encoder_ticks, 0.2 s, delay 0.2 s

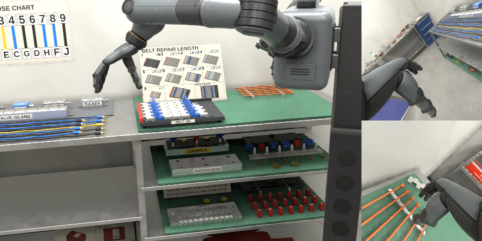R joints 36 115 -88 76 -88 60 -68, 231 -748 101, 4 2 -100, -69 -72 -4, 49, tips 17 14 124, 27 79 125, 6 80 125, -16 80 121. L joints 63 107 -59 105 -97 61 -135, 542 404 303, 0 0 -100, -92 -39 0, 96, tips 17 13 122, 29 -106 123, 6 -107 125, -18 -107 121. Torso joints 715. Base. Camera -87 1515 598, 35 -89 -31, -93 -35 -3
2462,3353,1045,2910,1052,2731,1275,49,17,14,124,27,79,125,6,80,125,-16,80,121,2770,3270,1373,3243,940,2744,511,96,17,13,122,29,-106,123,6,-107,125,-18,-107,121,715,0,0,2048

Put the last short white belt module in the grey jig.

2395,3275,985,2672,1204,2643,1070,49,17,15,124,26,79,125,6,80,125,-15,80,121,2770,3270,1373,3243,940,2744,511,96,17,13,122,29,-106,123,6,-107,125,-18,-107,121,715,0,0,2048
